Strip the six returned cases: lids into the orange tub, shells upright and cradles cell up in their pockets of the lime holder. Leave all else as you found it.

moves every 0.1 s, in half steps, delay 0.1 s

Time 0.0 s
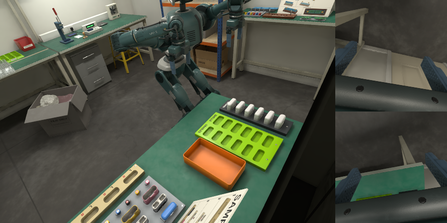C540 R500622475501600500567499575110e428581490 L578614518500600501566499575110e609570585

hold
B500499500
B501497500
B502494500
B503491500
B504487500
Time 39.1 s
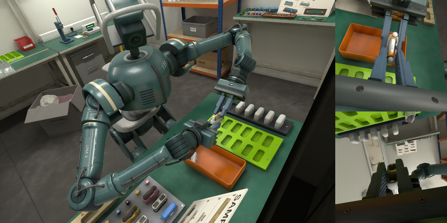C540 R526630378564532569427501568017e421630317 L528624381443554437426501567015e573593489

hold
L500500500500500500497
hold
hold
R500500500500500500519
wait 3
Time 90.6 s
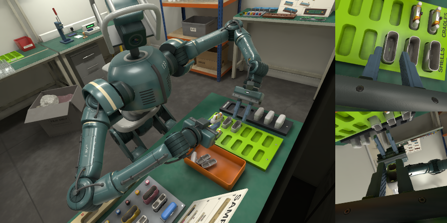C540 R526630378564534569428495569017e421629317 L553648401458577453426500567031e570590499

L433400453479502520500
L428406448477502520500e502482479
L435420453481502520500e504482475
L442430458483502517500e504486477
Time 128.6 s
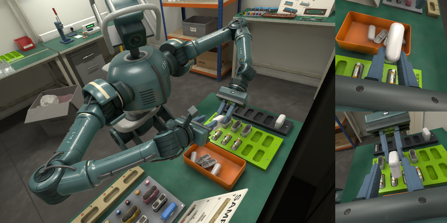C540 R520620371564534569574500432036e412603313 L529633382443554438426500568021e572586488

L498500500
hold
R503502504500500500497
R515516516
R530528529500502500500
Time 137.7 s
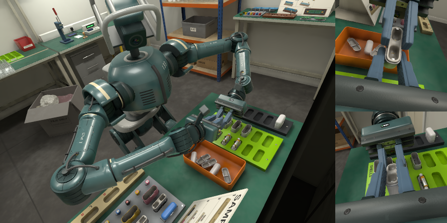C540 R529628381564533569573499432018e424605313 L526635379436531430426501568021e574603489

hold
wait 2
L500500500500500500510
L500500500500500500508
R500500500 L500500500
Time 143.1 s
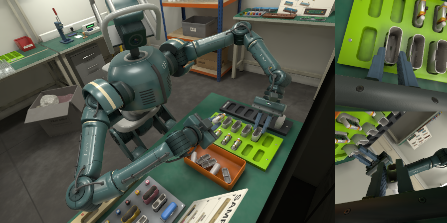C540 R527629379564533569441464573017e422627316 L569656386459579454426500567021e574589479

R498504498470484469500
hold
hold
hold
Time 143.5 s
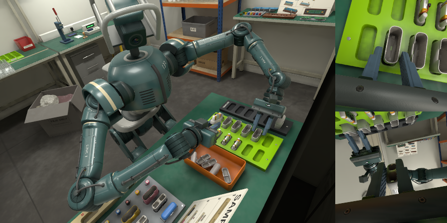C540 R526631378564534569427501568017e421630317 L569658386458579454426500567031e574589479

hold
L503470508
L502440514498500502500
L476418512493500505500e490470536
L442416506490500510500e489472539
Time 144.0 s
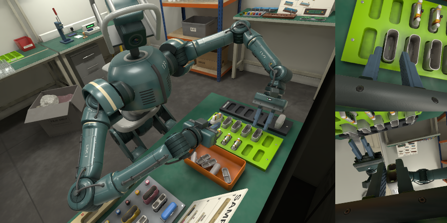C540 R526631378564534569427501568017e421629317 L569649387458578453426500567031e573587481

L416418499484500513500e489480539
L406424495482502515500
L403430493483502517500
L405430493483502517500
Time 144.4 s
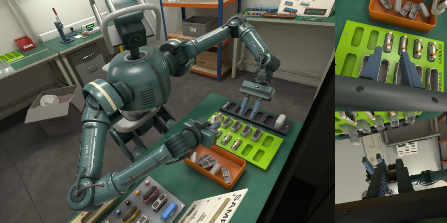C540 R526631378564534569427501568017e421630317 L552633387451568446426501568031e571583489

L418438494484502515500
L428446495486502511500
L442458496490500510500
L457468498491500508500
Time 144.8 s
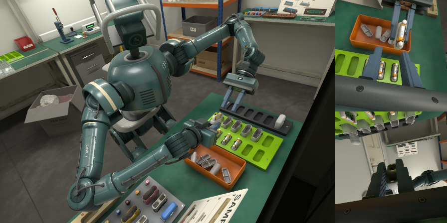C540 R526631378564534569427501568017e421630317 L535621386445557439427501568031e570582493

L475482498
hold
hold
L500500500
L498502498500500502497
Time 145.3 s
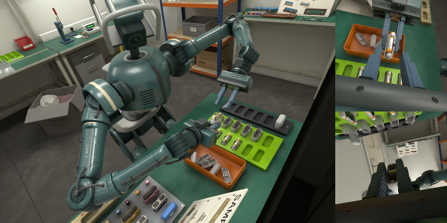C540 R526631378564534569427501568017e421630317 L531617385443554438427501568031e570581494

L492514489498500502500
L484528480e506500477
L482530479498500502500e506500475
L485524484498500502500
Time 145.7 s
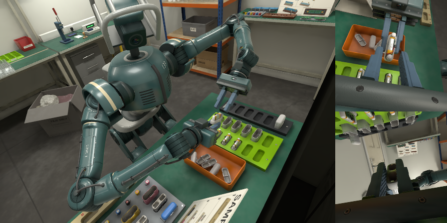C540 R526631378564534569427501568017e421629317 L530620383443553437427501568028e570582491

L492514491
L497504496498500500497
R500500500
L500500502500500500497
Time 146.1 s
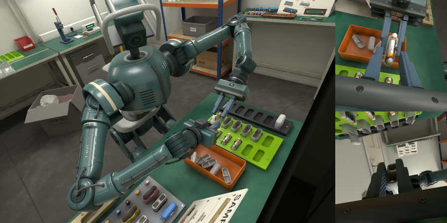C540 R526631378564534569427501568017e421630317 L527623381442552437427501568025e571583488

hold
L500500500500500500497
hold
L500500500500500500497
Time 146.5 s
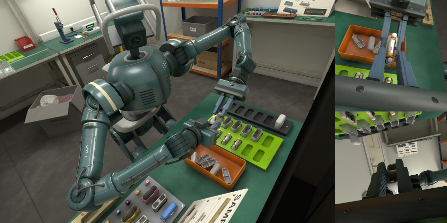C540 R526631378564534569427501568017e421630317 L527623381442552437427501568019e571583489

hold
L500500500500500500497
hold
R500500500500500498500 L500500500500500500497
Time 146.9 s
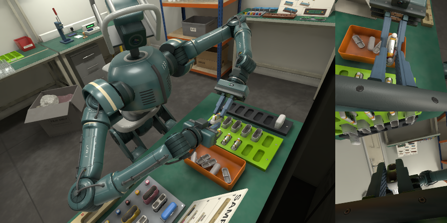C540 R526631378564534569427500568017e421630317 L527623381442552437427501568015e571583489

hold
L500500500502498500497
L500500500502498500497
hold
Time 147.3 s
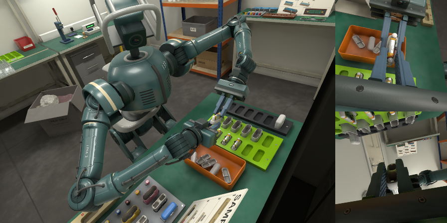C540 R526631378564533569427501568017e421630317 L528623381442552437427501568015e571582489

R502500500500502500519
hold
L500500500500500500497
hold
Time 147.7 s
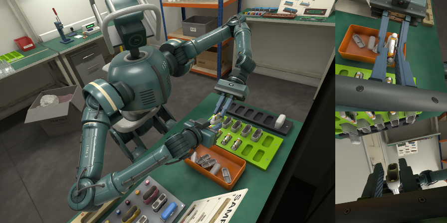C540 R526631378565533569427501568032e421630317 L527623381443552437426501568015e571582488

R495500497
R483498485
R470494471 L506504501
R463492462 L528522509504500497500
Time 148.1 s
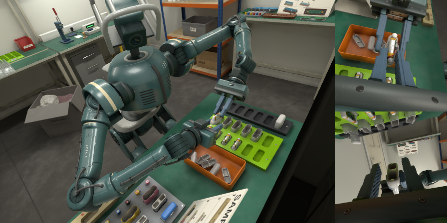C540 R525630377565533568427501569036e419630317 L528623381443552437426501568014e571582488

R465492464505500505500 L555544514509500492500
R477492476528512530500 L577568490518500485500
R492488489553528558500e486470492 L582580459525498479500
R497486494568536573500e494464491 L577582441526498477500
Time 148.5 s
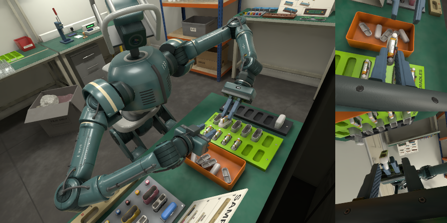C540 R518629370564533569430490570036e411628317 L537631382446559440426501568014e572584488

R497486496570536575500e494466491 L568570447524500477500
R498488498570536575500 L553556458519500480500
R498488498566534572500 L541542468516498485500
R498492500543522545500 L523524482
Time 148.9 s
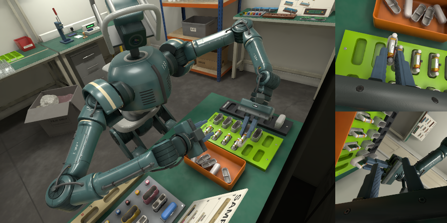C540 R518626369565533569464434566036e410621315 L550645372454574451427500568014e572583469

R500496500515510518500
R500500500503502504500
hold
hold
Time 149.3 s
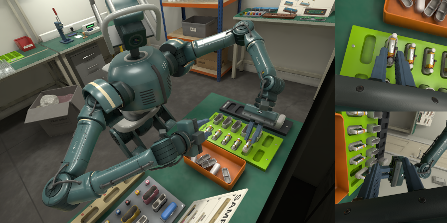C540 R518625369565534569493413549036e410619315 L554649369458579454426500567014e572583465

R500494500528514530500 L502512502498500502500e502504500
R500488498555528559500 L502524502494500503500
R498486498568536573500 L502534502496500503500
R498488498570536575500e493466495 L500532500
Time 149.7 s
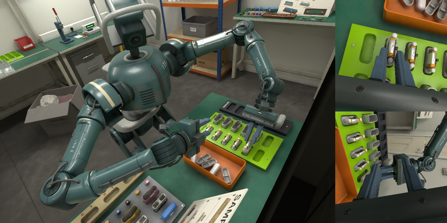C540 R518624369564533569515406531036e409617314 L555652369458577453426500567014e572584465

R498486498571538577500 L500524498
R499486496565534570500 L500516500500500500514
R498492498543522545500
hold
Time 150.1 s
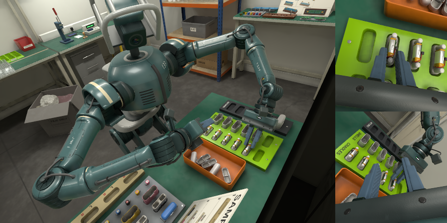C540 R517621368564533569563426477036e409610314 L555657369457577453426500567021e573587464

R500500500503502504500
hold
R500500502
hold
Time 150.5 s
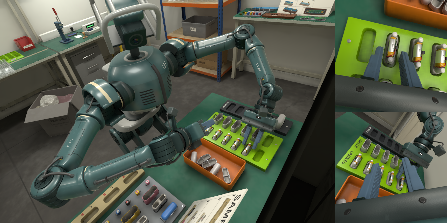C540 R517621368565533569567433469036e408609314 L555657369457577453426500567028e573587464

hold
hold
R500494498528514530500 L505468507500500500504
R498488498555528559500 L517438517
R498484498568536573500 L545430537
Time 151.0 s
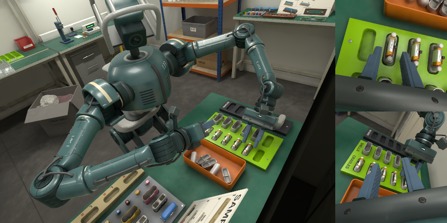C540 R517620368564533569573447457036e408609314 L556653370457577453426500567032e573586465

R498488498565534570500e496466499 L573450554e499488553
R500494498543522545500 L593476567502500500500
R500496498518510519500 L602496571
L602508571502500498500
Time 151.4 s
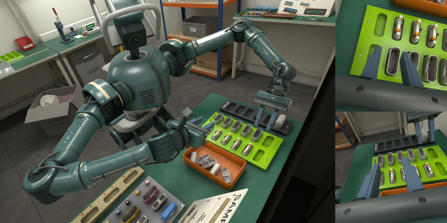C540 R517618368565533569573499432036e408603313 L571644382457577453426500567032e573584476

L598510570502500498500e503516526
L589508563
L577508553504500499500
L563506544
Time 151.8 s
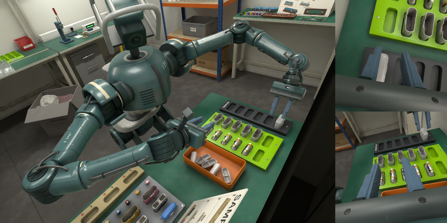C540 R517618368565533569573499432036e407603314 L591646396458578453426500567032e573588482

L548502532502500498500
L526502520
L509502506
hold
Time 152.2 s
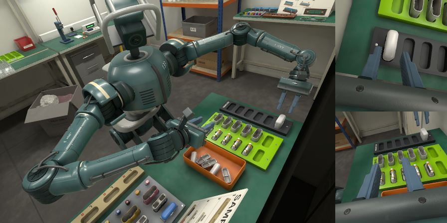C540 R517618368565533569573499432036e407603314 L599647402459579454426500567032e574590482

hold
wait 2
L497526496
L495550493
L495556493
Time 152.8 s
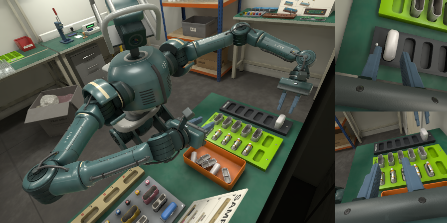C540 R517618368565533569573499432036e407603313 L599648401459579454426500567032e574591482

L495542495
L498524498
L500510500500500500468
hold
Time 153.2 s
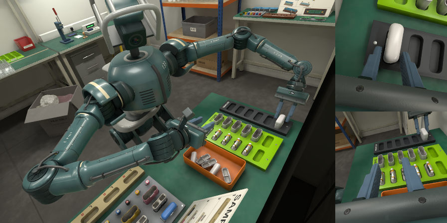C540 R517618368565533569573499432036e407603313 L598658400459579455426500567032e574595481

hold
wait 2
L500498500
hold
hold
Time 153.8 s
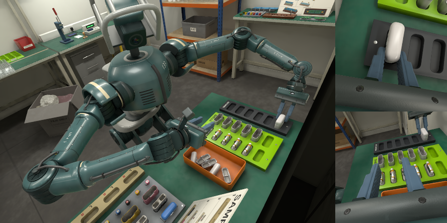C540 R517618368565533569573499432036e407603313 L598658400459579455426500567021e574595480

hold
R513508514 L500468500e498480500
R523514524500498502500 L496434499e495466507
R518510521 L474414492496500503500e491460520
L447420487495500505500
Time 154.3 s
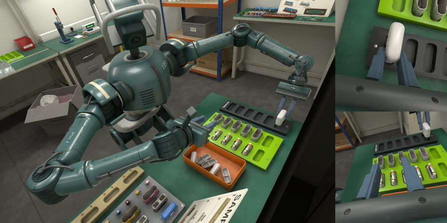C540 R519620371564534569574500432036e411603313 L597649400459579454426500567021e574591481

L415446479492502510500
L391470471488502512500
L381486469486500513500
L381486469486500513500e494498525
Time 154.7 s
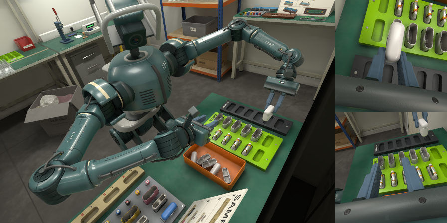C540 R520620371564534569574500432036e412603313 L579639395454573450426500568021e572587488

L378484467486500513500e496496513
L381486469486500513500e497496507
L385486470488500512500
L387486472488502512500
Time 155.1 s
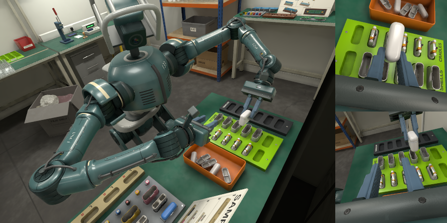C540 R520620371564534569574500432036e412603313 L554636389448564443426500567021e571586492

L398488474488502510500
L411490477490500510500
L430490482491500508500
L447492487495500505500
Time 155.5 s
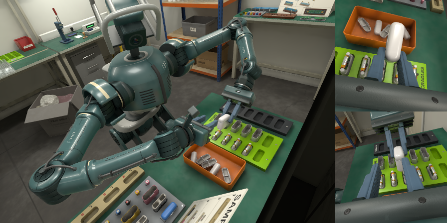C540 R520620371564534569574500432036e412603313 L533634383444555439426500568021e572586490

L470496493496500503500
hold
L500500500
hold
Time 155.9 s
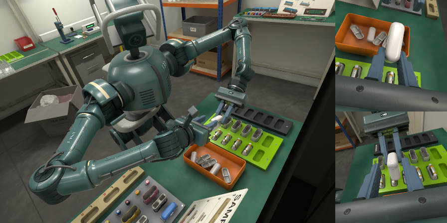C540 R520620371564534569574500432036e412603313 L528633382443553438426500568021e572586488

R503502504500500500497
R515514518
R528526532498502500500
R535530536
R533524537 L500500500
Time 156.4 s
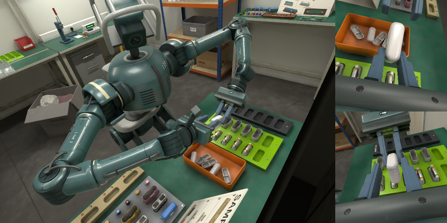C540 R523623375564534569573500432033e416603313 L528633382443553438426500568021e572586488

R528518532
R523512524
R514506512
R505502503500500500467
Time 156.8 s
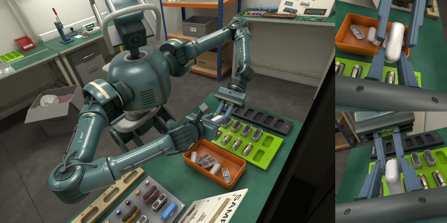C540 R529627381564534569573499432033e425603313 L528633382443553438426500568021e572586488

hold
hold
hold
hold
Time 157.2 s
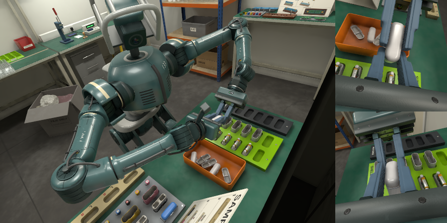C540 R529627382564534569573499432021e425603313 L528633382443553438426500568021e572586487

hold
L500500500500500500510
L500500500500500500508
hold
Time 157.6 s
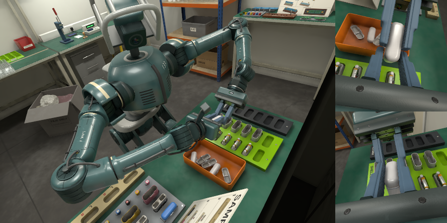C540 R529627382564534569573499432021e425603313 L528633382443553438426500568031e572586487

hold
L497502496495500505500
L492508491484500515500
L490512488478500522500
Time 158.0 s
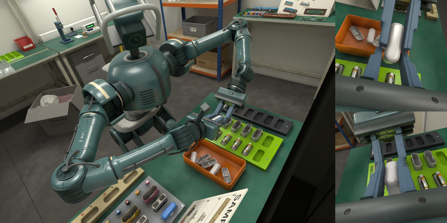C540 R529627382564534569573499432021e425603313 L528633381441550436426500568029e572587488

L490512488476500523500
L492508491481500518500
L497504496490500510500
L500500500496500503471
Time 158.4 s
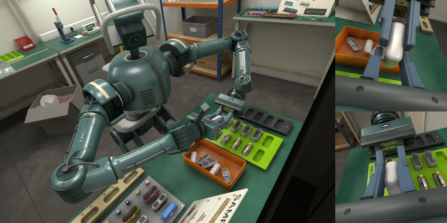C540 R529627382564535569573499432021e425603313 L526635379436532430426500568029e574601489

hold
hold
hold
hold
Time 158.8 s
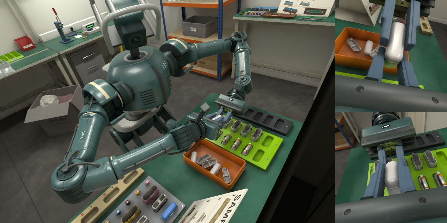C540 R529627382564534569573499432021e425603313 L526635379436531430426500568022e574603490

hold
R502498500
R502494502
R505486503
R505476507
R508468509
R508464511
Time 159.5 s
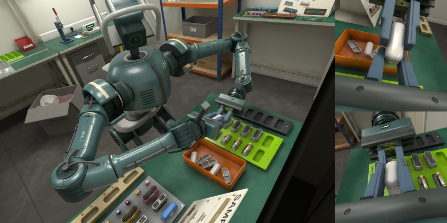C540 R530625382564535568573500432021e426601313 L526634379436530430426501568021e574603490

R505478507
R503488504
hold
hold
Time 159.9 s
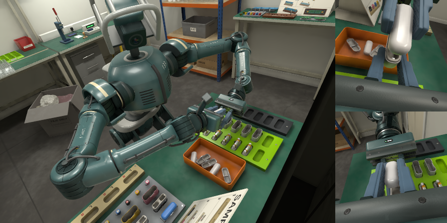C540 R531620384564535569573499432021e428598313 L526635379436531430427500568021e574603489

hold
R471488473498500502500
R439476444495500505500
R415472422493500505500e395494503
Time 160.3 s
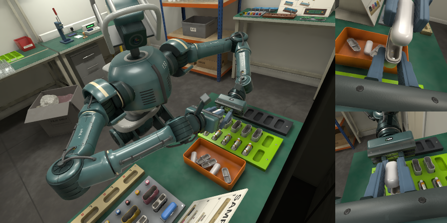C540 R527618380564536568573500432021e425598313 L526635379436531430426500568021e574603490

R413486422491500508500e398492510
R438538448484500515500
R467594475478500522500
R493628497476500525500
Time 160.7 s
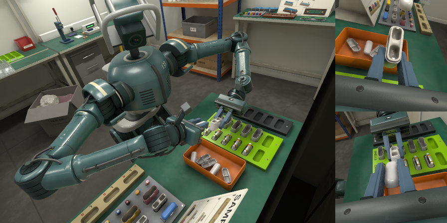C540 R513621367561547564573499431021e406597314 L526635379436531430426500568021e574603489

R505630507476500525500
R508618509478502522500
R505600507481502518500e546492496
R503584506486500513500e542492498
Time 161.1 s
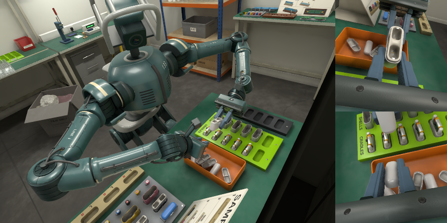C540 R513646368552565555573500431021e413598313 L526635379436531430426500568021e574603490

R505562505490500510510e536494500 Le502494498
R503534504493500505509e522498500
R500510500e504498499
hold
